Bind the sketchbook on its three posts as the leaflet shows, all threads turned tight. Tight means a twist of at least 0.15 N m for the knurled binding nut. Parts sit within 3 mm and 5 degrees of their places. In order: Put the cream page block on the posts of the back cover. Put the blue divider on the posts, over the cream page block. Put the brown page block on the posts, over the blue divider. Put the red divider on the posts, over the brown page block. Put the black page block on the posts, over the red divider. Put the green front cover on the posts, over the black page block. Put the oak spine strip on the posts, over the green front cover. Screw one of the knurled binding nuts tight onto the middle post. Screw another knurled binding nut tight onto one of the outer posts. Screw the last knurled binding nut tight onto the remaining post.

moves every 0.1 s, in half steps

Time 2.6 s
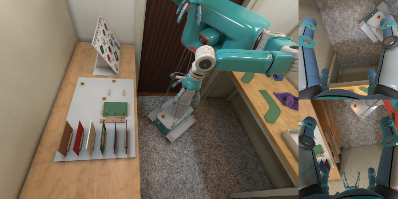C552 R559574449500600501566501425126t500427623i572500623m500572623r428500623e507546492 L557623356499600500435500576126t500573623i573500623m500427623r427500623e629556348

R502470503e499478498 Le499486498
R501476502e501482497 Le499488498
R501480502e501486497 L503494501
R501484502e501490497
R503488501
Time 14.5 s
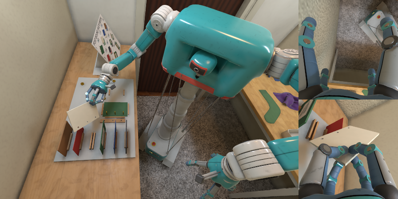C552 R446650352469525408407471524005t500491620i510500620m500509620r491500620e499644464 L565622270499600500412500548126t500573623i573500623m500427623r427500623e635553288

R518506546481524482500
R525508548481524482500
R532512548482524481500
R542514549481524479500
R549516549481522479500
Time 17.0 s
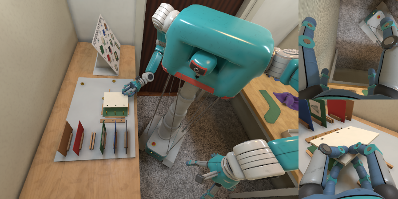C552 R481678393430511429448560561005t500491620i510500620m500509620r491500620e542633487 L565622270499600500412500548126t500573623i573500623m500427623r427500623e635553288

Rt500513492i477501483m501478483r521501485
Ri477501483m501478483r521501485
R500498500i477501483m501478483r521501485
Ri477501483m501478483r521501485
R499498496i477501483m501478483r521501485
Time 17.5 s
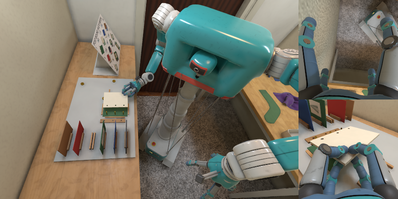C552 R481678392430511429448560561005t500491620i510500620m500509620r491500620e541633487 L565622270499600500412500548126t500573623i573500623m500427623r427500623e635553288

R501498487i477501483m501478483r521501485
R502498474500502500500i477501483m501478483r521501485
R505500463501504502500i477501483m501478483r521501485
R505502463i477501483m501478483r521501485
R504504473500502500500i477501483m501478483r521502485
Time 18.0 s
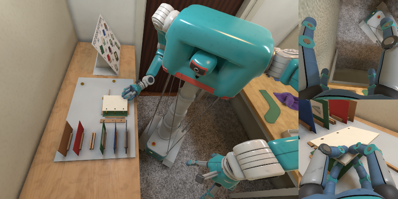C552 R482679385429511430449560562005t500491620i510500620m500509620r491500620e545637480 L566622270499600500412500548126t500573623i573500623m500427623r427500623e635553288

R500506486i477501483m501477483r521502485
R500506493i477502483m501477483r521502485
R502508499i477502483m501477483r521502485
R502512499i477502482r521502485
R500514500503500501500i477502482m501477482r521502485
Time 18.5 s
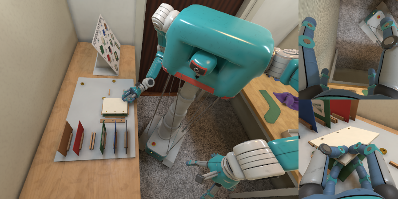C552 R482682383429511431449560562005t500491620i510500620m500509620r491500620e544639478 L565622270499600500412500548126t500573623i573500623m500427623r427500623e635553288

R500514500508500502500i477502482m501477482r521502485
R502512499511500502500i477502482m501477482r521502485
R501506497511500502500i477502482m501477482r521502485
R502500499507500500500i477502482m501477482r521502485
R500500500504500499500i477502482m501477482r521502485
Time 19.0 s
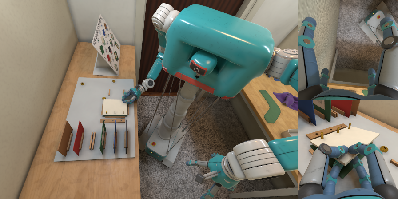C552 R482684382429516432449554567005t500491620i510500620m500509620r491500620e547639475 L566622270499600500412500548126t500573623i573500623m500427623r427500623e635553288

Ri477502482m501477482r521502485
Ri477502482m501477482r521502485
Ri477502482m501477482r521502485
Rt500507496i487501492m501488492r511501493
Rt500500499i499500500m500499500r501500500
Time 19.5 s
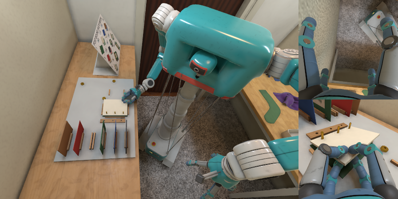C552 R482684382429517432449554567005t500491620i510500620m500509620r491500620e548639475 L566622270499600500412500548126t500573623i573500623m500427623r427500623e635553288

Rt500498500i502500500m500501500r498500500
Rt500497500i503500500m500503500r497500500
Rm500503500r497500500
Ri502500500r497500500
hold
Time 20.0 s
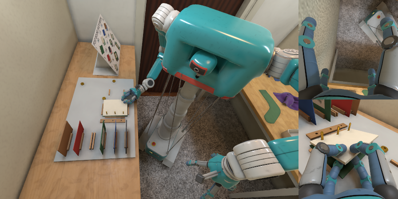C552 R482684382429517432449554567012t500487621i513500620m500513620r490500620e548639475 L566622270499600500412500548126t500573623i573500623m500427623r427500623e635553288

Rr496500501
R501500504t500495501i504500501m500504501r491500502
R502500511t500492502i506500502m500506502r487500503
R505498526t500492502i506500502m500507502r485500504
R508498541i505500502r485500504
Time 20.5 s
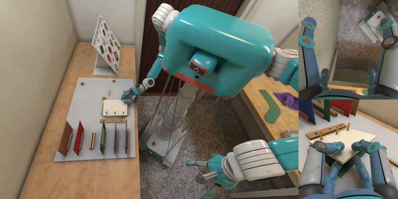C552 R482684384429517432449554567024t500480622i518500622m500518622r484500621e548638477 L566622270499600500412499548126t500573623i573500623m500427623r427500623e635553288

R507492550t500498501m500504501r486500503
R507480553r490500502
R504466543499498503500r496500501
R499450527498496504500i501500500r505500499
R492442510498494508500r507500499
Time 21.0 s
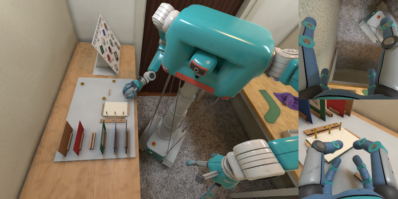C552 R483677396429516431447553566030t500478623i521500623m500521623r471500624e547630488 L566622270499600500412500548126t500573623i573500623m500427623r427500623e635553288

R486442490500488514500r507500499
R485448474502484521500
R487454463505480526500
R488458457510480527500
R491462453516480528500
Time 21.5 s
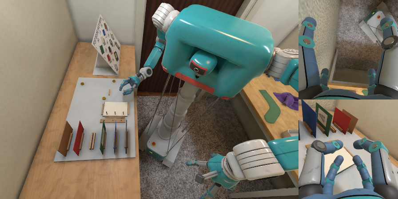C552 R480664388438506421429539559030t500478623i521500623m500521623r478500623e541630490 L565622270499600500412500548126t500573623i573500623m500427623r427500623e635553288

R492466452519482528500
R493472450518482527500
R492476448519480526500
R489480447519480526500
R489484447518480527500
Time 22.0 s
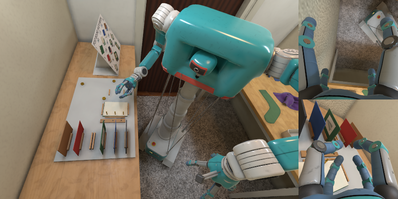C552 R478657374452507413413508549030t500478623i521500623m500521623r478500623e537637483 L565622270499600500412500548126t500573623i573500623m500427623r427500623e635553288

R492488448518478527500
R492490448519478526500
R491494451518478524500
R494496451518478524500
R494496451518478524500
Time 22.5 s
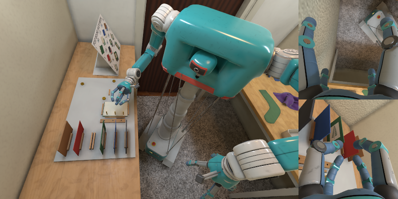C552 R476655360468513406407479529030t500478623i521500623m500521623r478500623e524643476 L565622270499600500412500548126t500573623i573500623m500427623r427500623e635553288

R495496453520476523500
R497496456520476523500
R498498458520476520500
R500498460520476520500e422496473
R501498461520476520500e420492469
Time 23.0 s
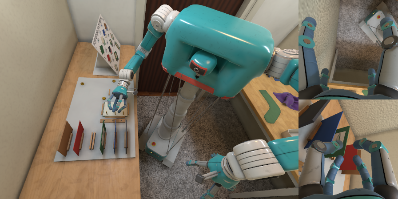C552 R476656349484525405409459505030t500478623i521500623m500521623r478500623e505644468 L565622270499600500412500548126t500573623i573500623m500427623r427500623e635553288

R502498463522476519500e423488467
R501498466524476518500
R502502470524476518500
R501504473525476517500
R502504474526476514500
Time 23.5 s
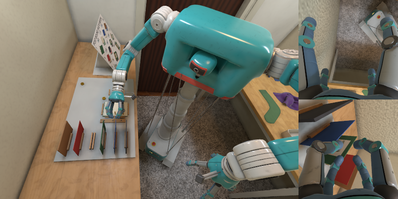C552 R476657339500546411421445472030t500478623i521500623m500521623r478500623e485639458 L565622270499600500412500548126t500573623i573500623m500427623r427500623e635553288

R502504477526478514500
R501506483523480513500
R501506487519484511500
R500504493514490507500
R501500497
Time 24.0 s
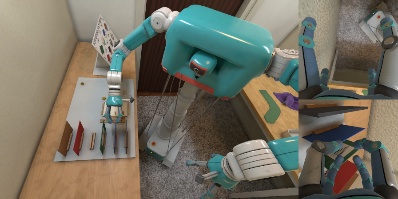C552 R477660334508563423434445449030t500478623i521500623m500521623r478500623e472633448 L565622270499600500412500548126t500573623i573500623m500427623r427500623e635553288

R500498500503498501500
hold
hold
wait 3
R504498502
hold
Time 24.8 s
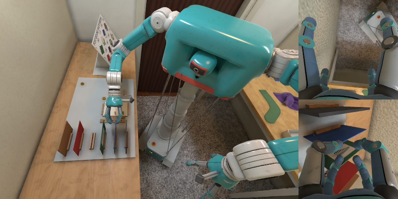C552 R477660334508564424434446448030t500478623i521500623m500521623r478500623e472633447 L565622270499600500412500548126t500573623i573500623m500427623r427500623e635553288

hold
hold
R501504502
R501510502
R504520502
R506530501t500504500i496500500m500496500r505500500
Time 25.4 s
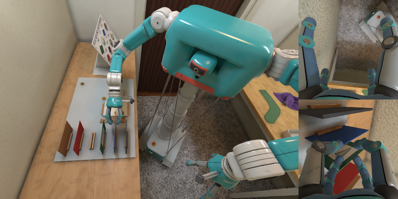C552 R477663334508564424434446448030t500478623i521500623m500521623r478500623e473633447 L565622270499600500412500548126t500573623i573500623m500427623r427500623e635553288

R506534501t500505500i495500500
R504532502t500505500m500495500r506500500
R502524503t500502499i496500499m500497499r504500498
R503514501t500508496i488500494m500488494r513500494
R503506501t500503499i496500499m500497499r504500499
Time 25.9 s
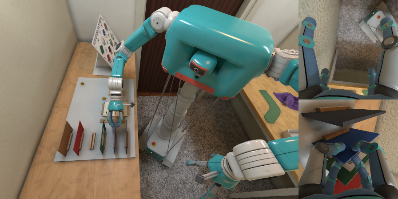C552 R478671334508564424434446448017t500484622i515500622m500515622r486500622e476636448 L565622270499600500412500548126t500573623i573500623m500427623r427500623e635553288

Rt500506497i491500496m500491496r509500496
Rt500508496i489500494m500489495r511500494
Rt500509495i487500492m500487493r513500492
Rt500512494i482500488m500483489r519500488
R501494502t500513492i479500485m500480486r522500484
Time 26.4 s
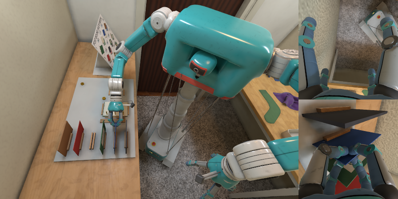C552 R478671334508564424434446448002t500492619i508500619m500507619r492500619e476636447 L565622270499600500412500548126t500573623i573500623m500427623r427500623e635553288

R501488502t500512492
R501480502i479500484
R501466502499502498500
R501452504496504498500
R500450507489508495500m500481485
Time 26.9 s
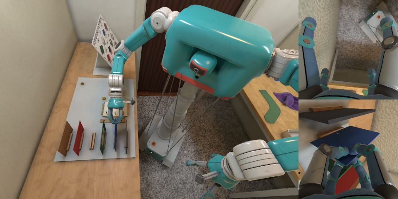C552 R478663335507562422433445450001t500493619i508500619m500507619r493500619e475635448 L565622270499600500412500548126t500573623i573500623m500427623r427500623e635553288

R499458513483512492500
R499470517478516488500
R500482522474520486500
R500488526473524484500
R501492531473524484500
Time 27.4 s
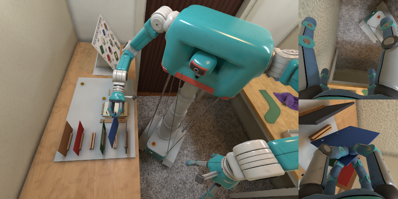C552 R477657340498543410419446476001t500493619i508500619m500507619r493500619e486640458 L565622270499600500412500548126t500573623i573500623m500427623r427500623e635553288

R499492534475524483500
R497494535476524482500
R498496537478526481500
R500496540478526481500
R502498542477524479500
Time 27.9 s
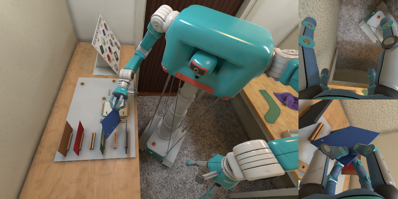C552 R477656349482524405409460507001t500493619i508500619m500507619r493500619e506644468 L565622270499600500412500548126t500573623i573500623m500427623r427500623e635553288

R503500544478524478500
R502502547480524477500
R505502547480524477500
R507504546480522477500
R508506548480522477500
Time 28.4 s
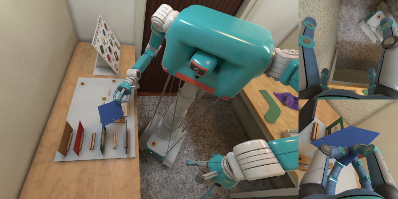C552 R477656362466512407407484532001t500493619i508500619m500507619r493500619e524643476 L565622270499600500412500548126t500573623i573500623m500427623r427500623e635553288

R509510549481522474500
R509512549481522474500
R510514548481522474500t500510493i479501484m501480485r520501485
R510516548482522473500i479501484m501480485r520501485
R510518548482520473500i479501484m501480485r520501485
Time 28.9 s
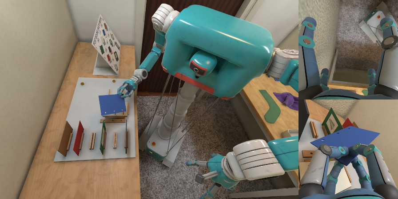C552 R479661375449507414415514551001t500493619i508500619m500507619r493500619e537638482 L565622270499600500412500548126t500573623i573500623m500427623r427500623e635553288

R511522546482520473500i479501484m501480485r520501485
R510526544481520474500i479501484m501480485r520501485
R509528542480518473500i478501484m501480485r520501485
R507532539480518473500i478501484m501480485r520501485
R505536537481518472500i478501484m501480485r520502485
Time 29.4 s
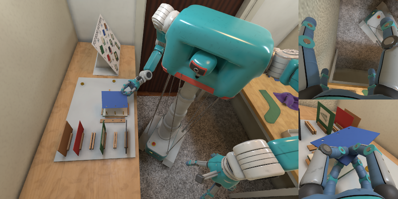C552 R481669387436506423433544560001t500493619i508500619m500507619r493500619e541633487 L565622270499600500412500548126t500573623i573500623m500427623r427500623e635553288

R504540531482516473500i478502483m501480484r520502484
R503538527487514477500i478502483m501480484r520502484
R501530519491510482500i478502483m501480484r520502484
R501520512495506489500i478502484m501480485r520502485
R501508504498504494500i478502484m501480485r520502485
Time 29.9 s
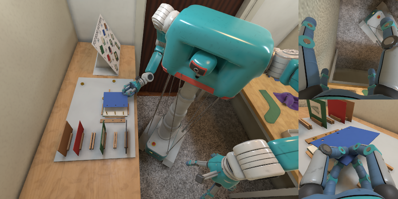C552 R481678392431510429447560560001t500493619i508500619m500507619r493500619e541633487 L565622270499600500412500548126t500573623i573500623m500427623r427500623e635553288

Ri478502483m501480484r520502484
R500498500i478502483m501480484r520502484
Ri478502483m501480484r520502484
Ri478502483m501480484r520502485
Ri478502483m501480484r520502485
Ri478502483m501480484r520502485
R500498500i478502483m501480484r520502485
Ri478502483m501480484r520502485
Ri478502483m501480484r520502485
Ri478502483m502480484r520502485
Ri478502483m502480484r520502485
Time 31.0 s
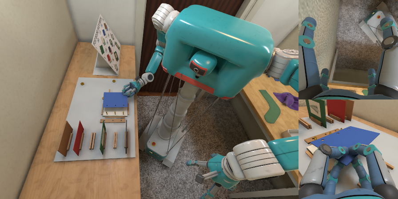C552 R481678392430511429448560561001t500493619i508500619m500507619r493500619e542634487 L565622270499600500412500548126t500573623i573500623m500427623r427500623e635553288

R499498496i478502483m502480484r520502485
R503498486t500510494i478502483m502480484r520502485
R505500475502504499500i478502483m502480484r520502485
R506502462502506499500i478502483m502480484r520502485
R506504462i478502483m502480484r520503485
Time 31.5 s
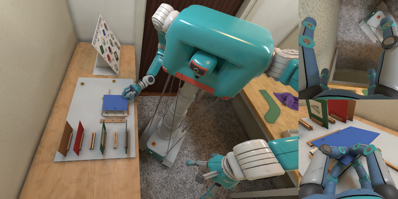C552 R482679385428512431450560563001t500493619i508500619m500507619r493500619e546637481 L566622270499600500412500548126t500573623i573500623m500427623r427500623e635553288

R506506472499502498500i478503483m502480484r520503485
R504506485501502497500i478503483m502480484r520503485
R503506493i478503483m502480484r520503485
R501510497i478503483m502480484r520503485
R500514500501500502500i478503483m502480484r520503485
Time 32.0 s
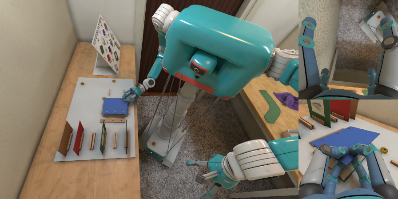C552 R482681382428513432451560563001t500493619i508500619m500507619r493500619e547639476 L566622270499600500412500548126t500573623i573500623m500427623r427500623e635553288

R500514500504500502500i478503483m502480484r520503485
R502514499510500501500i478503483m502480484r520503485
R502508496514500500500i478503483m502480483r520503485
R501502497516500502500i478503483m502480483r520503485
R499498498511500502500i478503483m502479483r520503485
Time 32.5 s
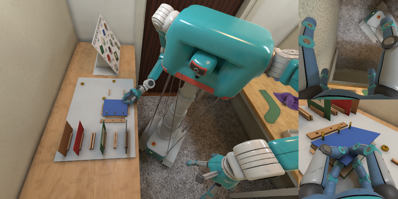C552 R482685382427519434451552569001t500493619i508500619m500507619r493500619e551640473 L566622270499600500412500548126t500573623i573500623m500427623r427500623e635553288

R500498500506500501500i478503483m502480484r520503485
Ri478503483m502480484r520503485
Ri478503482m502480484r520503485
Ri478503483m502479484r520503486
Rt500505497i488502493m501489493r511502494
Rt500499500i499500500m500499500r501500500
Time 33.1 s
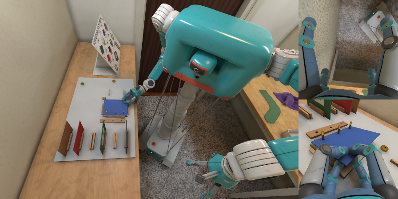C552 R482685382427520434451551570002t500492619i508500619m500507619r493500620e553640472 L565622270499600500412500548126t500573623i573500623m500427623r427500623e635553288

Rt500498500i502500500m500501500r498500500
Rt500497500i503500500m500503500r497500500
Ri503500500
Ri502500500m500502500
Rt500499500r498500500
hold
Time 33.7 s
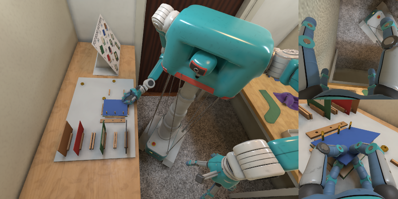C552 R482684382427520434451551570008t500489619i512500620m500511619r491500619e553640472 L565622270499600500412500548126t500573623i573500623m500427623r427500623e635553288

R501498504t500494502i505500502m500506502r491500502
R502498511t500492502i507500502m500508502r487500503
R504496524t500492503i508500503m500509503r484500504
R507496539t500495502i506500502r484500504
R506492549t500497502m500504502r485500504
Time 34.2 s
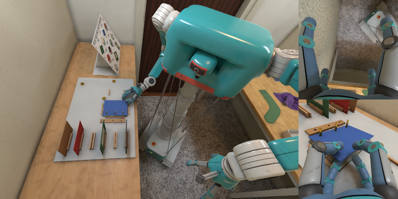C552 R483684386427520434451552570025t500481622i519500622m500519622r481500621e552637476 L566622270499600500412499548126t500573623i573500623m500427623r427500623e635553288

R504482553t500498501i502500501m500503501r487500503
R501468545r494500502
R497454531499498503500i501500500r504500499
R487448513498494508500i501500500r508500499
R474448498496488515500
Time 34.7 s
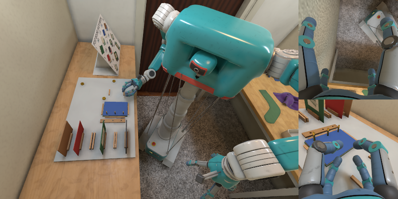C552 R482674395429517432446550568030t500479623i521500623m500522623r475500624e552630487 L566622270499600500412499548126t500573623i573500623m500427623r427500623e635553288

R461454485496484519500
R451462477499482524500
R446466469506482527500
R440466463512482528500
R432468459516484528500
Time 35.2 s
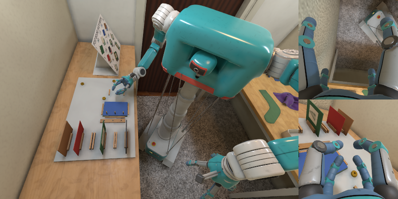C552 R470664388438505422428534560030t500479623i521500623m500522623r478500623e534633489 L565622270499600500412500548126t500573623i573500623m500427623r427500623e635553288

R425470456518484527500
R420474452519484526500
R416476450519482526500
R414478447519482526500
R413482445519482526500
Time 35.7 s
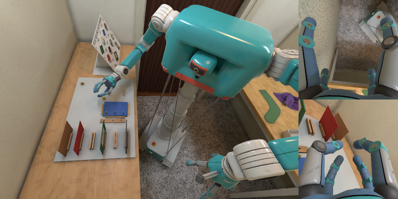C552 R446658373451506413413501549030t500479623i522500623m500522623r478500623e511637482 L565622270499600500412500548126t500573623i573500623m500427623r427500623e635553288

R413484445518482527500
R416486443518480527500
R422490444518480524500
R427492445520478523500
R436494444520478523500
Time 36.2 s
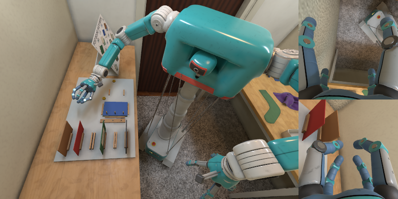C552 R427656359465511407408476531030t500479623i522500623m500522623r478500623e474624470 L565622270499600500412500548126t500573623i573500623m500427623r427500623e635553288

R445496445518478524500
R457498449519478521500
R469496453520476520500
R485498455520476520500
R495498456520476520500
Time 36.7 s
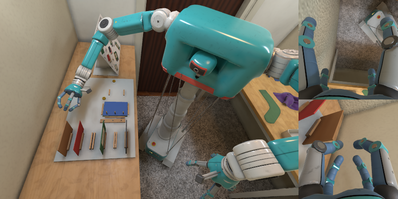C552 R416657344484525404412452502030t500479623i522500623m500522623r478500623e454606451 L565622270499600500412500548126t500573623i573500623m500427623r427500623e635553288

R501500458522476519500
R502498460522474519500
R506500462523474516500
R506500465522474514500
R505502468523474513500
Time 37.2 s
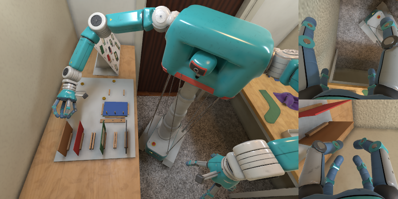C552 R417658334501542409424441472030t500479623i522500623m500522623r478500623e447594434 L565622270499600500412500548126t500573623i573500623m500427623r427500623e635553288

R505504471525476512500
R502504474527480511500
R505506478527486508500
R503504486523492506500
R503502493516498506500
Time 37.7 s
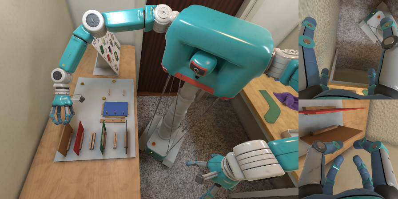C552 R417660328509562422434445449030t500479623i522500623m500522623r478500623e446585418 L565622270499600500412500548126t500573623i573500623m500427623r427500623e635553288

R501500497509500503500
hold
hold
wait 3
R502496503
hold
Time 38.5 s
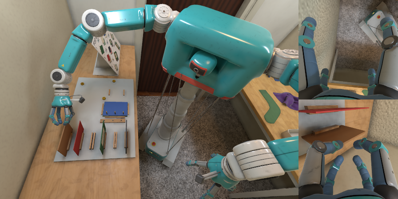C552 R418661328508564424435446447030t500479623i522500623m500522623r478500623e447583416 L565622270499600500412500548126t500573623i573500623m500427623r427500623e635553288

R502496503
hold
hold
R501504502
R499512503
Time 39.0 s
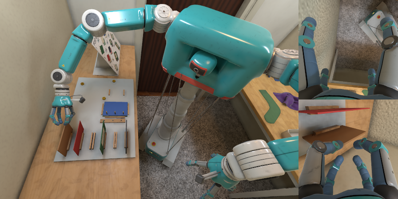C552 R418661328508564424435446447030t500479623i522500623m500522623r478500623e447583416 L565622270499600500412500548126t500573623i573500623m500427623r427500623e635553288

R499522503
R499528503t500504500i496500500m500496500r505500500
R501534504t500505500i495500500
R501532504t500505500i495500500m500495500r506500500
R499524503t500502499i497500499m500497499r504500499
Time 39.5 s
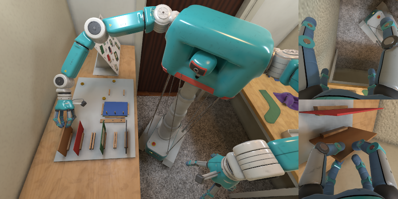C552 R417670328508564424435446447021t500483623i517500623m500518623r483500624e448590414 L565622270499600500412500548126t500573623i573500623m500427623r427500623e635553288

R501514502t500508496i489500494m500489495r512500494
R501506502t500502499i497500499m500498499r503500499
Rt500505498i492500497m500493497r508500497
Rt500506497i490500495m500491495r510500495
Rt500509495i487500492m500487493r514500492
Rt500514491i480500486m500480487r521500485
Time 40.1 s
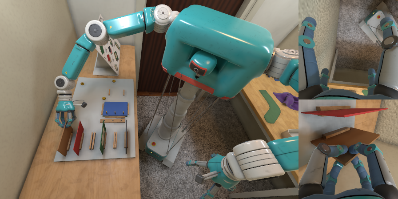C552 R417672328508564424435446447007t500490620i510500620m500510619r491500620e449593413 L565622270499600500412500548126t500573623i573500623m500427623r427500623e635553288

R501494502t500515491i478500485m500479486r522500484
R501488502i478500484
R501480502m500479485r523500483
R501466502497500499500i477500484
R501452504494500499500
